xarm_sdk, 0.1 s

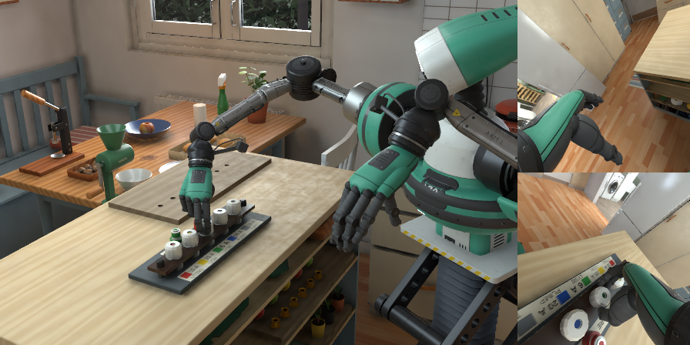R 462 -398 69, -1 0 -100, 59 81 -1, 35, tips 4 22 123, 25 71 125, 7 72 125, -10 43 56, -22 42 51. L 443 170 298, 0 0 -100, -100 0 0, 96, tips 15 12 123, 21 -106 124, 4 -106 125, -13 -107 122, -28 -104 102. Base. Camera 1019 828 747, -46 -80 -38, -86 51 -2
right.set_servo_cartesian([462.4, -397.7, 69.1, -179.5, -0.4, 144.1])
right.set_gripper_position(308)
right.move_thumb(4.1, 21.8, 123.0)
right.move_index(24.9, 71.4, 124.9)
right.move_middle(7.1, 71.8, 125.5)
right.move_ring(-9.8, 43.2, 55.9)
right.move_little(-21.9, 42.2, 50.6)
left.set_servo_cartesian([443.1, 170.5, 297.8, 180.0, 0.0, -90.0])
left.set_gripper_position(850)
left.move_thumb(15.1, 12.0, 123.1)
left.move_index(21.1, -105.7, 124.2)
left.move_middle(4.0, -106.2, 125.3)
left.move_ring(-12.5, -106.9, 121.5)
left.move_little(-28.1, -104.4, 102.2)
base.move(0.0, 0.0, 0.0)

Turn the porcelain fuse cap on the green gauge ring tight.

right.set_servo_cartesian([463.5, -398.3, 84.5, -179.6, -0.2, 144.0])
right.set_gripper_position(524)
right.move_thumb(12.3, 7.5, 124.0)
right.move_index(24.4, 84.7, 125.4)
right.move_middle(6.6, 85.5, 125.4)
right.move_ring(-9.8, 40.6, 60.5)
right.move_little(-21.5, 40.1, 54.2)
left.set_servo_cartesian([443.1, 170.6, 297.8, 180.0, 0.0, -90.0])
base.move(0.2, -0.1, 0.0)
